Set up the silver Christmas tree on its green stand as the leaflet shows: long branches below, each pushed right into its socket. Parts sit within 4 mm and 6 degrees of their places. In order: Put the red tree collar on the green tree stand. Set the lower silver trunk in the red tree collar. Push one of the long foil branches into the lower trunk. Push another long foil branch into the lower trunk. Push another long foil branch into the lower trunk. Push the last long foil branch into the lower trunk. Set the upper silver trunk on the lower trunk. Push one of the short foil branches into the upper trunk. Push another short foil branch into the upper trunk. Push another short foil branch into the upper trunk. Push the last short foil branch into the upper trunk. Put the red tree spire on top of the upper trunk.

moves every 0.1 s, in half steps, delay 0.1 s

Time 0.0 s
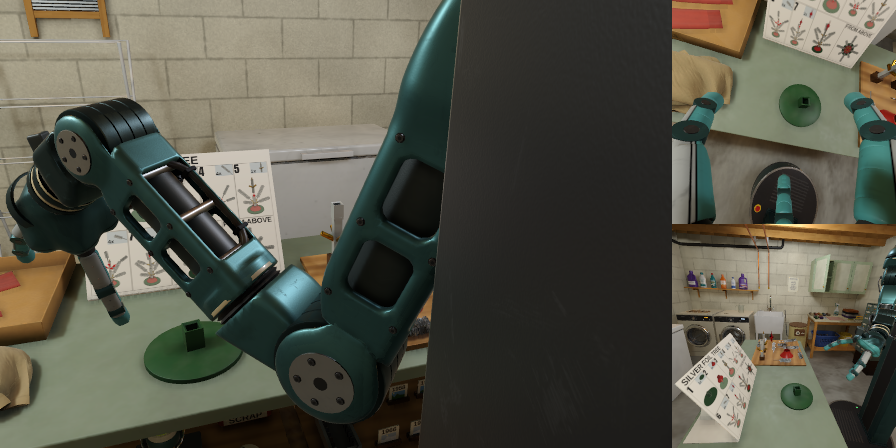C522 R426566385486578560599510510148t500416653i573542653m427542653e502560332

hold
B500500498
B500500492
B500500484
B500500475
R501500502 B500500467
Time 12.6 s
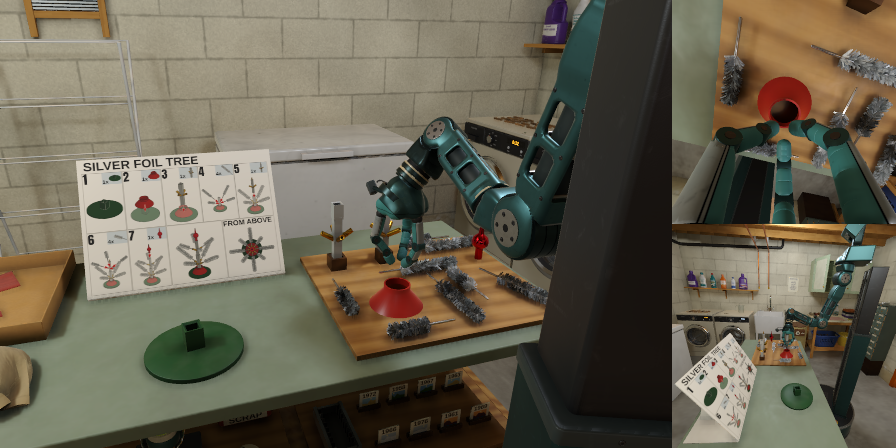C522 R532602464500600500599500511014t500485653i513507653m486508653e569561405

Rt500505500i495497500m505497500
Rt500505500i495497500m505497500
R500502500t500494500i505503499m497502500
R500506500t500488500i511506499m491505500
R500510500t500483500i515509500m486508500
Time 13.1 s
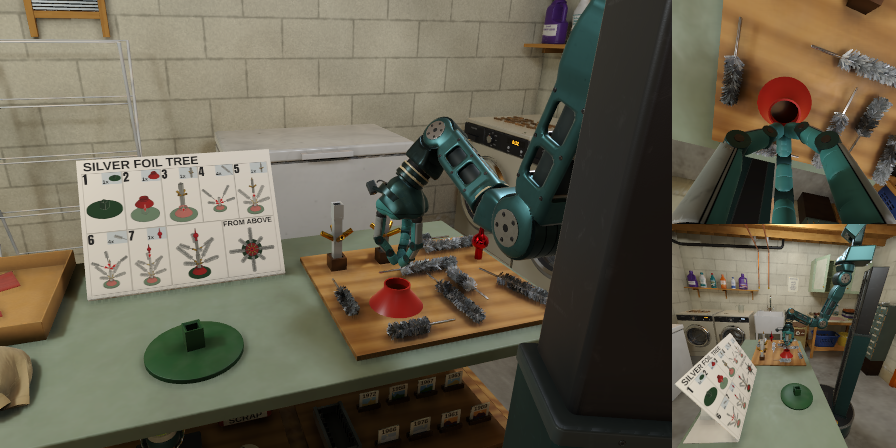C522 R532602464500600500599500511003t500490653i508505653m491505653e569561405

R501512502t500483500i516509500m484509500
R501510502t500483500i516509500m484509500
Rt500483500i516509500m484509500
Rt500483500i517510500m484509500
Rt500485500i515508500m486508500
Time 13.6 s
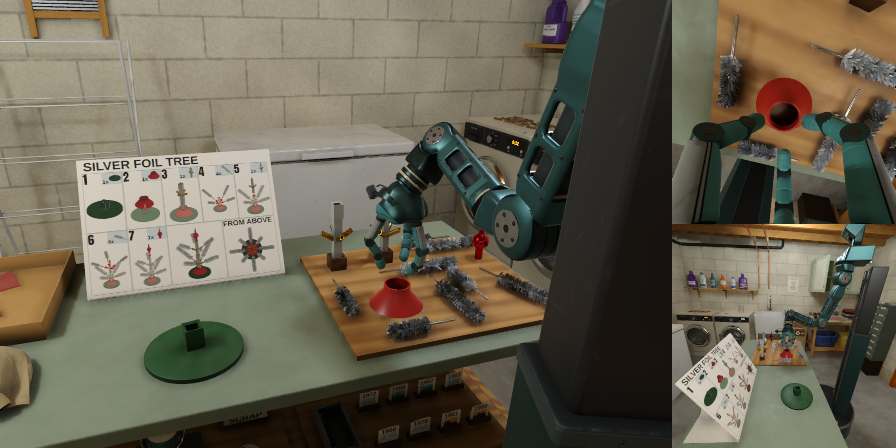C522 R532604464500600500599500511056t500463653i531518653m469518653e569561405

hold
hold
hold
R500522500t500505500i495497500m505497500
R500544500t500511500i490494500m510494500
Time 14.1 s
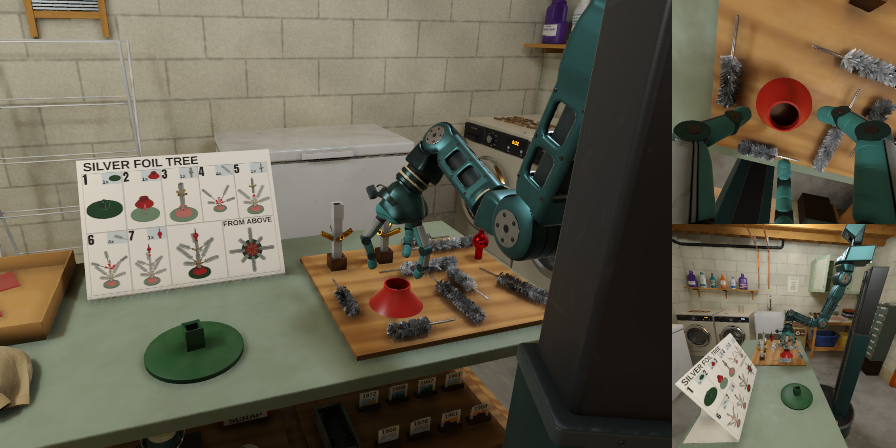C522 R532604464500600500599500511087t500448653i545526653m455526653e569561405

R500550500t500512500i490494500m510494500
R500544500t500503499i496498499m504498499
R500534500t500507498i491495498m509495498
R500522500t500502500i499499500m501499500
R500510500t500506499i495497499m505497499
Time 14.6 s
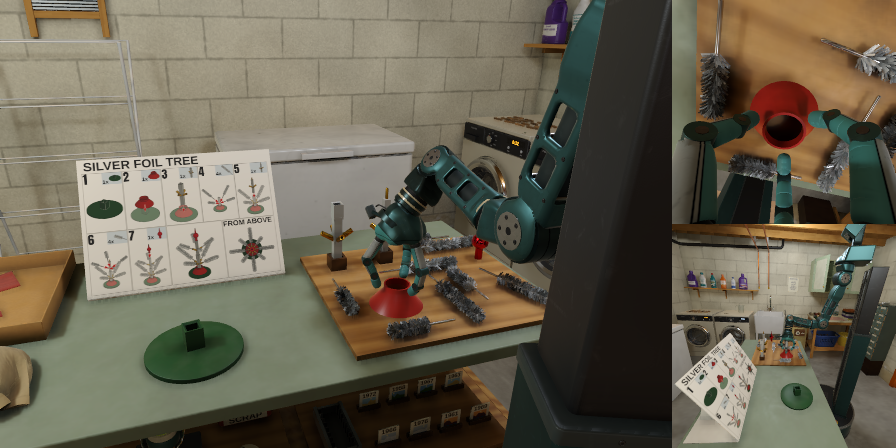C522 R532616464500600500599500511063t500460652i534520652m466520652e569561403

Rt500500501i501501501m498501501
hold
Rm498501501
Rt500503500i498499500m502499500
Rt500506500i496498500m505497500
Rt500506500i496498500
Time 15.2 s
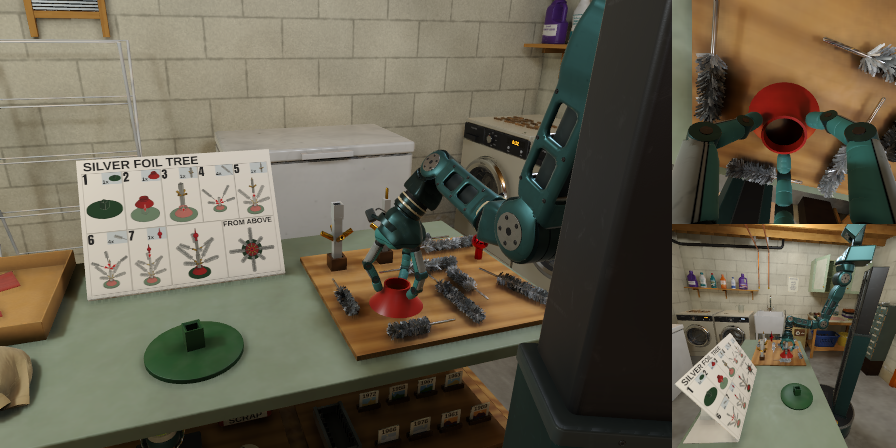C522 R532617464500600500599500511059t500463653i533519652m467519653e569562403

Rt500506500i496498500m504497500
Rt500502500i499499500m501499500
Rt500505498i494496498m506496498
Rt500509497i488493496m512493496
Rt500512495i485491494m515491494
Rt500511496i486492495
hold
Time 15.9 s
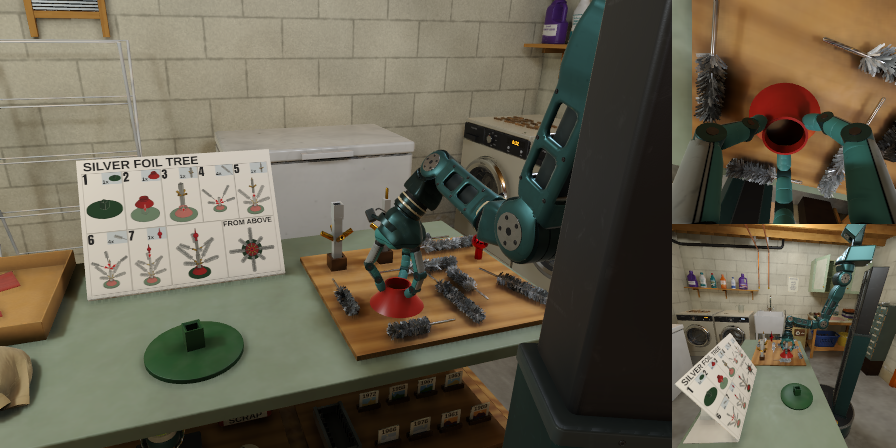C522 R532617464500600500599500511048t500469652i529517652m472516652e569562403

hold
R500484500
R500468500
R500456500
R500450500
R500448500
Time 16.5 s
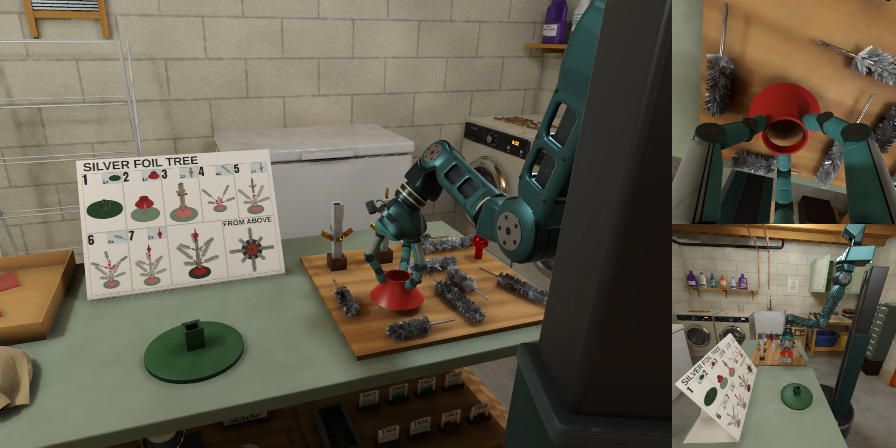C522 R532611464500600500599500511048t500469652i529517652m472516652e569561403

R500454500
R500472500
hold
hold
hold
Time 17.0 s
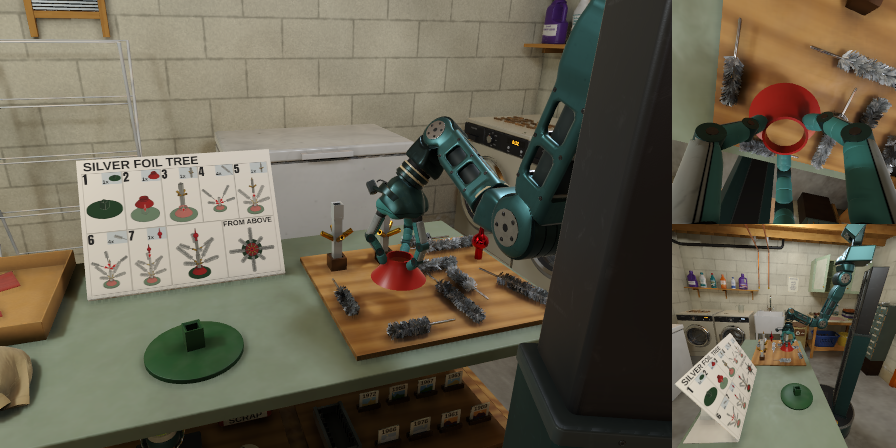C522 R532602464500600500599500511048t500469652i529517652m472516652e569561405

R483496493
R463492485
R434488475
R409484465
R394482459
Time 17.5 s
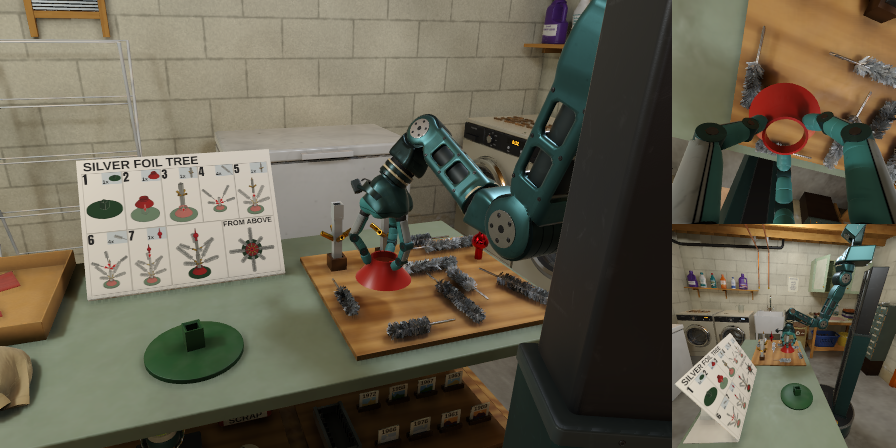C522 R521600460500600500599500511048t500469652i529517652m472516652e566561404

R388480455500502500500
R385480455
R385480455
R385480455
R385478455500502500500
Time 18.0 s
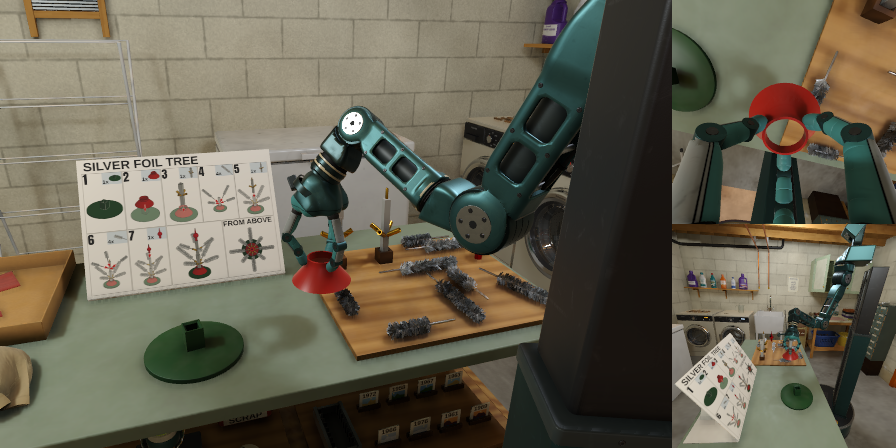C522 R491595448501600500599499510048t500469652i529517652m472516652e554558405

R383478454
R383478454i485493495m515493495
R385480455i485493495m515493495
R388480455499502503500i485493495m515493495
R393480457i485493495m515493495
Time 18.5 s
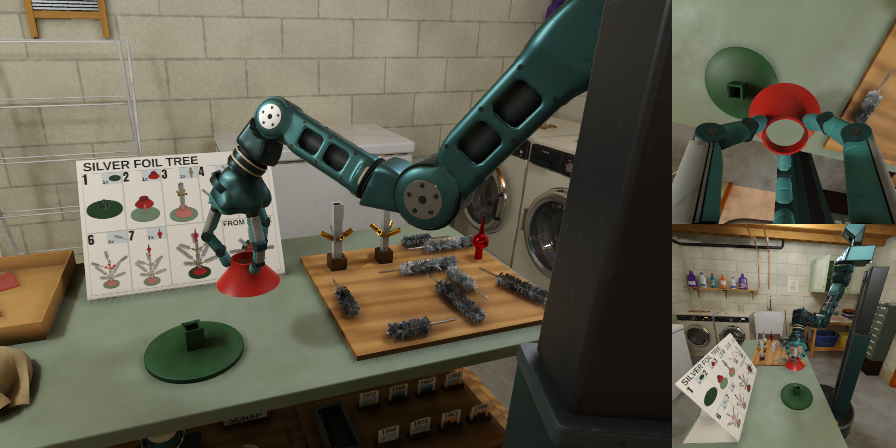C522 R459589435502600500600498509048t500469652i529517652m472516652e534549406

R403480464i485493495m515493495
R427484472i485493495m515493495
R453490483i485493495m515493495
R479496493i485493495m515493495
Ri485493495m515493495
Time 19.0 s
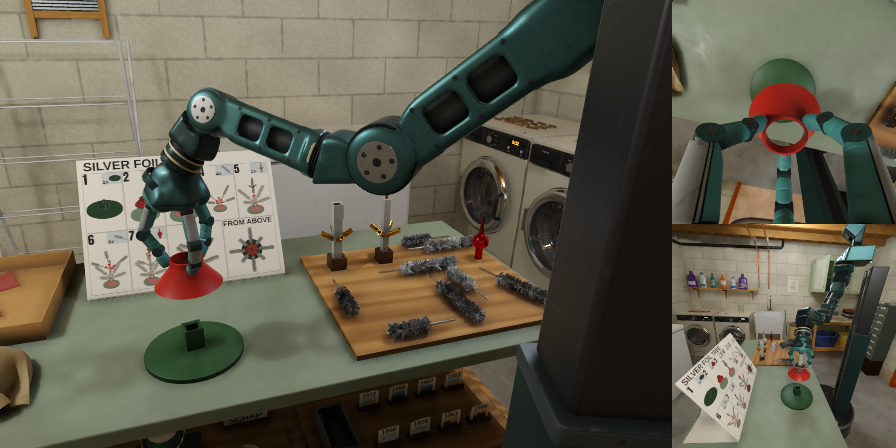C522 R439586426501600500600499508048t500469652i529517652m472516652e517537404

Ri485493495m515493495
Rt500510497i485493495m515493495
Ri485493495m515493495
Ri485493495m515494495
R500504500i485493495m515494495
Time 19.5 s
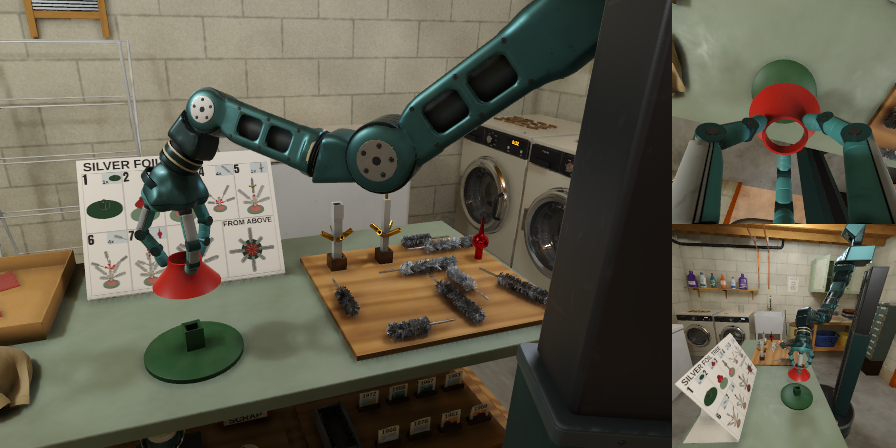C522 R439586427501600500600499508048t500469652i529517652m472516652e517536404

R500516500i485493495m515494495e499516498
R502534499i485493495m515494495e499534498
R502546499i485493495m515494495e499542498
R500546500i485493495m515494495e499540498
R500542500i485493495m515494495e499538498
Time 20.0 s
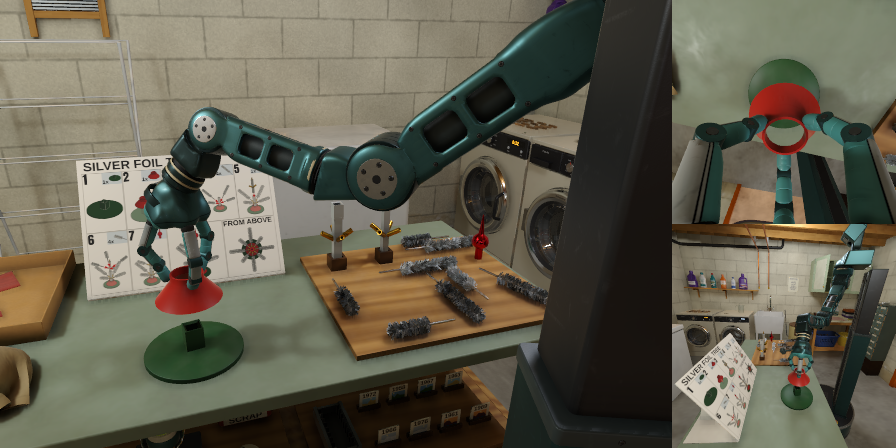C522 R439594427501600500600499508048t500469652i529517652m472516652e517542404

R500536500i485493495m515494495e497538499
R500524500i485493495m515494495e497538499
R500510500i485493495m515494495e497522499
Ri485493495m515494495
R500498500i485493495m515494495
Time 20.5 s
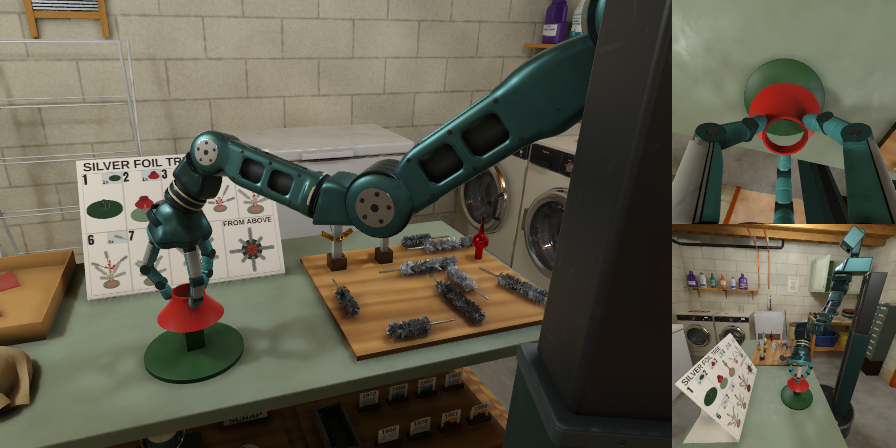C522 R438600427501600500600500508048t500469652i529517652m472516652e517551404

Ri485493495m515494495
Ri485493495m515494495
R500504500i485493495m515494495
R500510500i485493495m515494495
R500520500i485493495m515494495
R500528500i485494495m515494495
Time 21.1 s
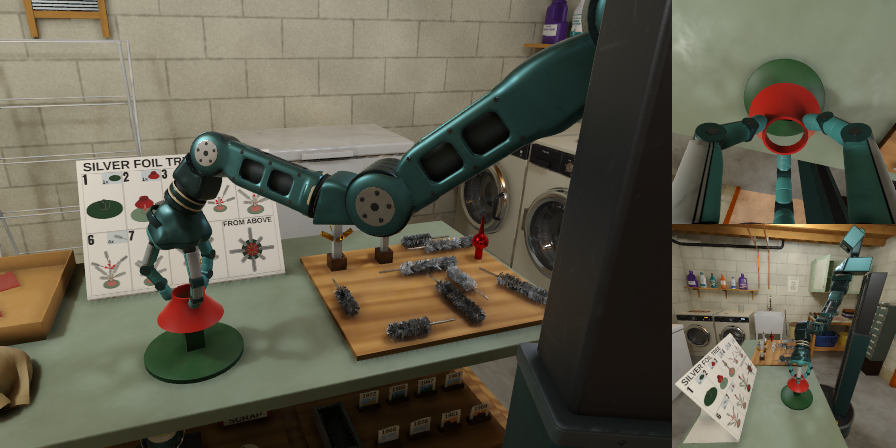C522 R438601427501600500600499508048t500469652i529517652m472516652e517551404

R500534500i485494495m515494495
R500538500i485494495m515494495
R501538502i485494495m515494495
R501534502i485494495m515494495
R500528500i485494495m515494495
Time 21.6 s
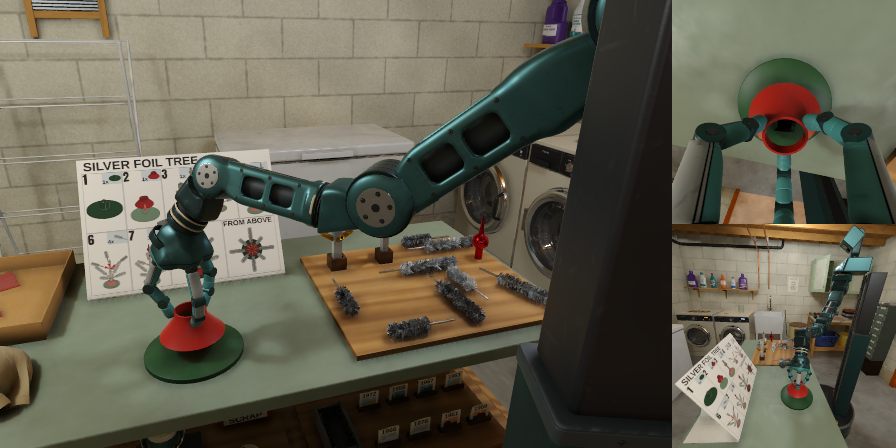C522 R438611427501600500600499508048t500469652i529517652m472516652e517551404

R500522500i485494495m515494495
R500516500i485494495m515494495
R500512500i485494495m515494495
R500508500i485494495m516494495
Ri485494495m516494495
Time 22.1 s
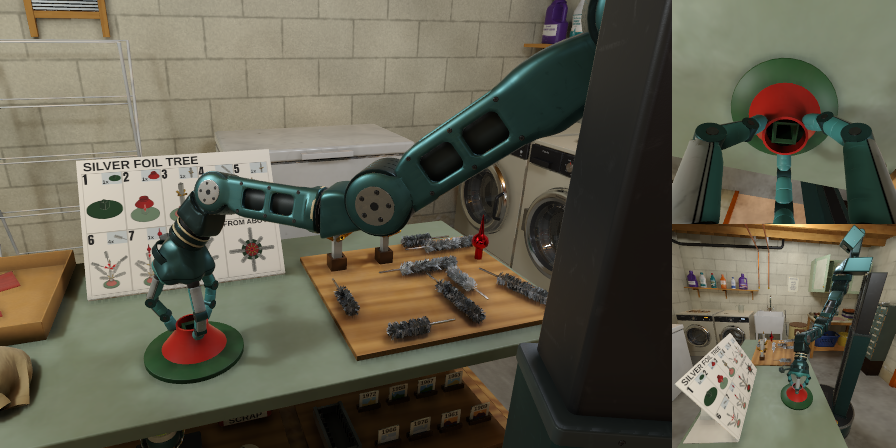C522 R438617427501600500600499508048t500469652i529517652m472516652e517551404

Ri485494495m516494495
Ri485494495m516494495
Ri485494495m516494495
Rt500506498i490496497m510496497
Rt500502500i498499500m503499500
Rt500499500i501500500m499500500
Rt500499500i501501500m499501500
R500492500t500498500i501501500m498501500
R500460500t500498500i502501500m498501500
R500440500t500493500i505503500m495503500
R500458500t500489500i509505500m492505500
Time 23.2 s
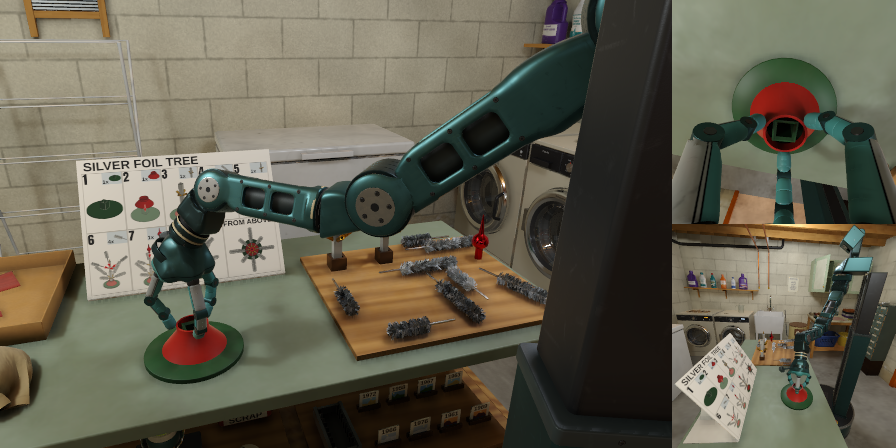C522 R438613427501600500600499508054t500466653i531518652m469518653e517551404

Ri506504500
hold
Rt500498500
R500500500
hold
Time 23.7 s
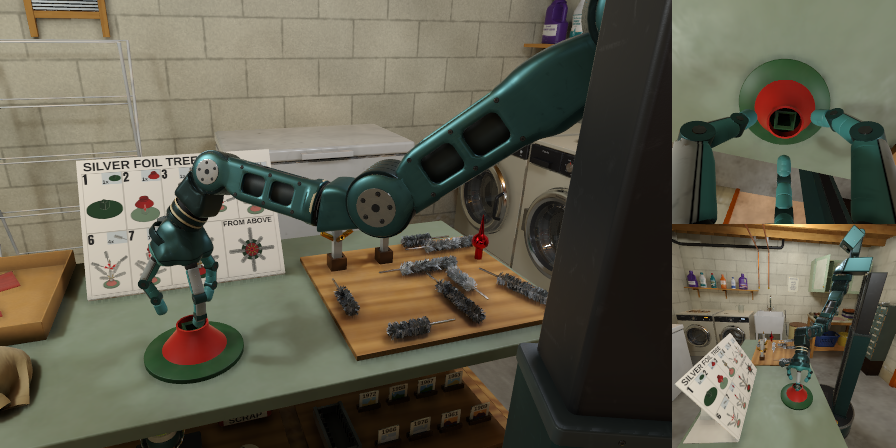C522 R438608427501600500600499508072t500455653i539522652m462522653e517551404

R502492499
R500478500e500482500
R500464500e500464500
R500452500e500454500
R502450499e500456500
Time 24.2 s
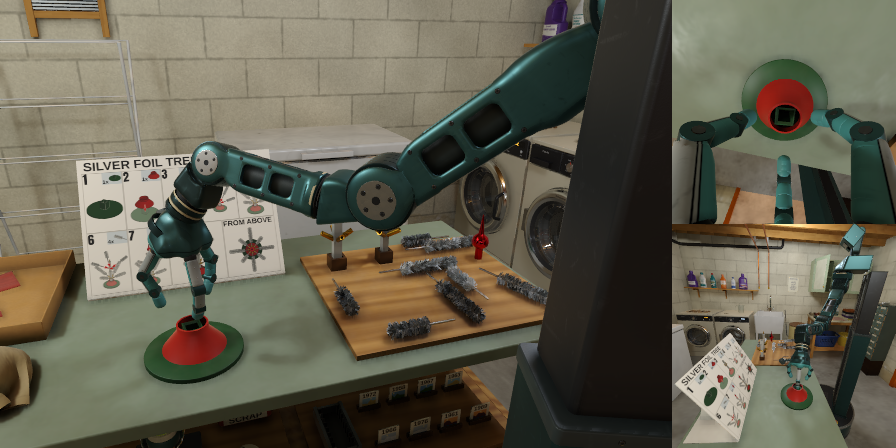C522 R438603427500600500600500508073t500455653i539522652m461522653e517548404

R500452500e500456500
R500464500e500458500
R500482500e500468500
hold
hold
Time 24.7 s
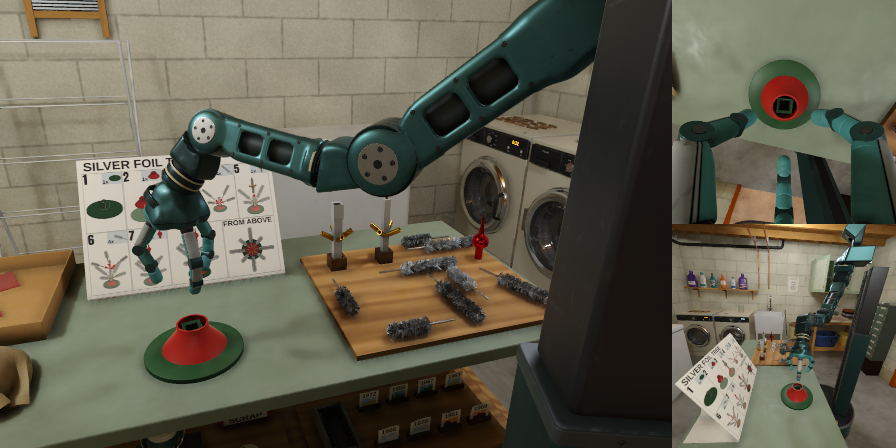C522 R438593427500600500600500508073t500455653i539522652m461522653e517537404

hold
hold
R511496513504494504500
R524492530510486511500
R542486553517472521500
